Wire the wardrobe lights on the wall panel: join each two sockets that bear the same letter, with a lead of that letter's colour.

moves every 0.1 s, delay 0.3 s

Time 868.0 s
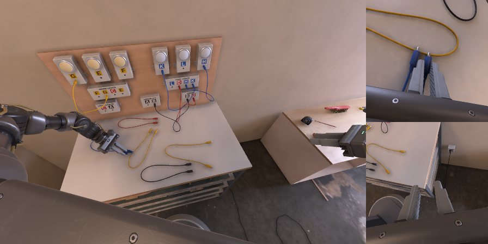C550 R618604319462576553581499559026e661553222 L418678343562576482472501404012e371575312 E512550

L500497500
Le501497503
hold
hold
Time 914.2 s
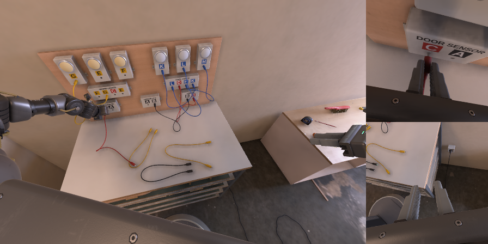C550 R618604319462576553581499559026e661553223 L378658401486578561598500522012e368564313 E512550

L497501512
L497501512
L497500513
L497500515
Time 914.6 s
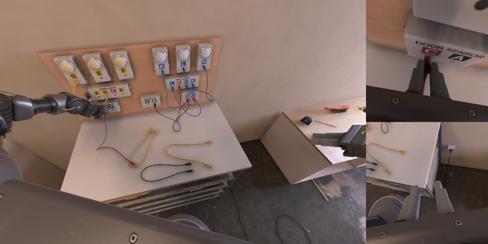C549 R618604319462576553581499559026e660553223 L377657403486578561598500522012e369564314 E512550

R499501503
R499501504 L499503503500500500500
hold
hold
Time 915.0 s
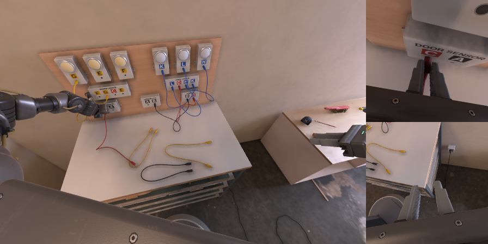C549 R618604319462575553581499559026e660553224 L377658404487579560598501521012e370565316 E512550

hold
hold
hold
R499500503 L500502499
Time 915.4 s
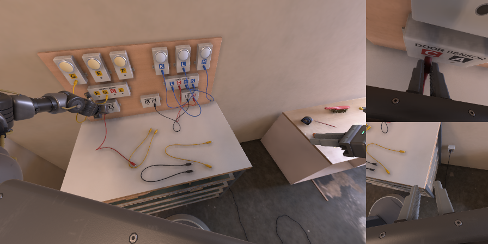C549 R618604319462576553581499559026e661553223 L377658403487579560598501521012e370564314 E512550

L501502496
hold
hold
L501502496
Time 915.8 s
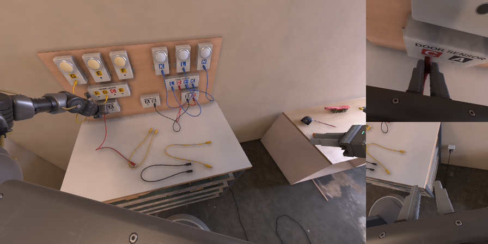C550 R618604319462576553581499559026e661553222 L377658402486578560598501521012e369564313 E512550

R500500499
hold
hold
L500499499500500500500
hold
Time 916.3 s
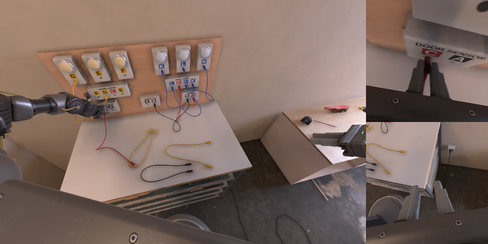C550 R618604319462576553581499559026e661553222 L377658402486578561598500521012e369565312 E512550

hold
hold
L500499499
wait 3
L500500499500500500513
hold
hold
L500499500
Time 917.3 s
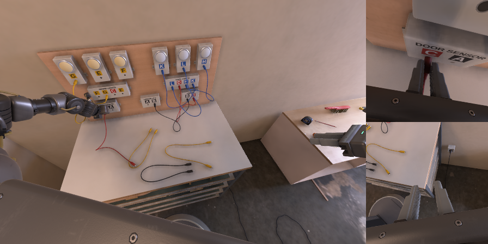C550 R618604319462576553581499559026e661553222 L377658402486578561598500521012e369565312 E512550

L500498499
L502492491499500500500
L506485479499503500500
L511478461499513500500
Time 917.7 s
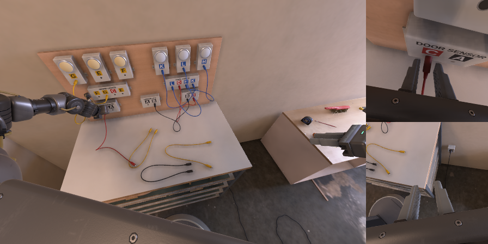C550 R618604319462576553581499559026e661553222 L377658402486578561598500521025e369564312 E512550

L515478446499524500500
L517486437500532500500
L519498434501537500500
L522512434501540501500
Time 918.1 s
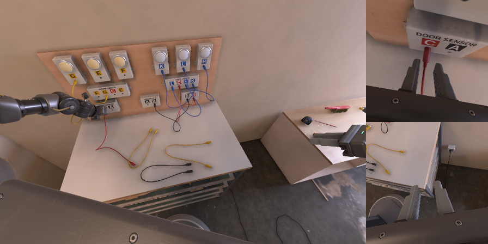C550 R618605319462576553581500559026e660553222 L379653394490579561599501515025e363561305 E512550

L524521437501541502500
L528520441501542504500
L531514445501544505500
L535508449502546506500
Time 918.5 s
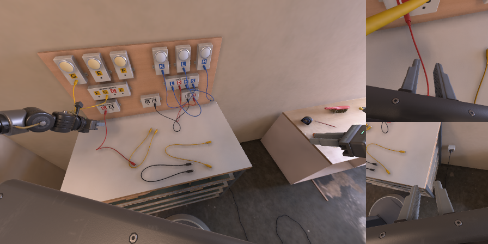C550 R618604319462576553581499559026e661553223 L388652367521579558593503463025e350558282 E512550

L536505452502546506500
L537505457503545506500
L537508462502545504500
L539514470499546502500e515507539
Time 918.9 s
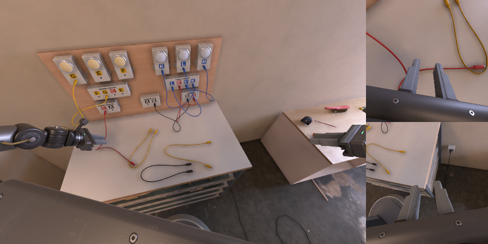C550 R618604319462576553581499559026e661553222 L398657348542580542562509422025e348557278 E512550

L539519478495545502500e525509555
L539524489493544502500e539512572
L535526494491540502500e547520572
L527521499492531502500e544518557
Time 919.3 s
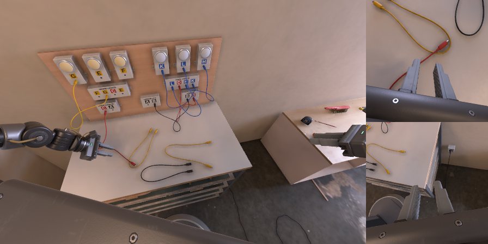C550 R618604319462576553581499559026e661553223 L413660333555582514506513401025e351559284 E512550

L518514499494520502500
L508507498497510501500
hold
L499500499
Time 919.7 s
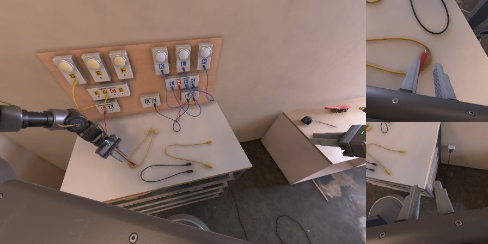C550 R618605319462576553581500559026e660553222 L426669329551583476454503411025e366565309 E512550

hold
hold
hold
hold
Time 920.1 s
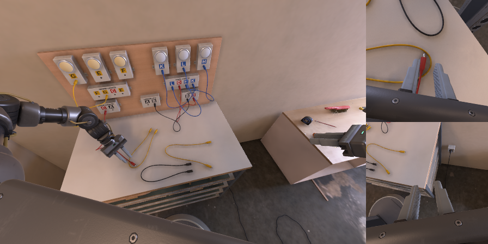C550 R618604319462576553581499559026e661553223 L429671329548582470446500416025e371566315 E512550

hold
hold
hold
hold
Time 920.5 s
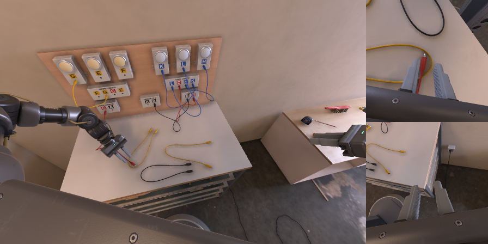C550 R618604319462576553581500559026e661553222 L429671329548582470446500416025e371566314 E512550

hold
hold
hold
hold
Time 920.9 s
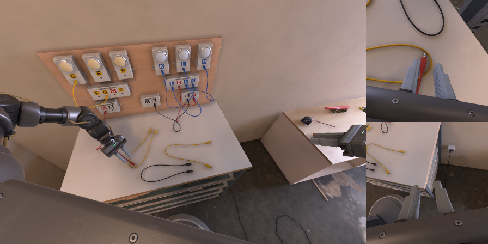C550 R618604319462576553581499559026e661553222 L429671329548582470446500416025e371566314 E512550

hold
L504508500
L507516499499499500500
L508524499
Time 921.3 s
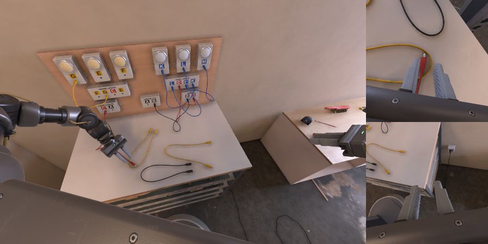C550 R618604319462576553581499559026e661553222 L429671329548582470446500416025e371566314 E512550

L505526500
L503522500
L501515500
L500507500
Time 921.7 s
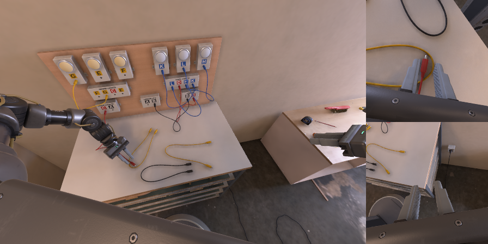C550 R618604319462576553581499559026e661553222 L431676329548582469447499415025e373570316 E512550

L499502500501500500475
hold
L500499500500500500500
hold
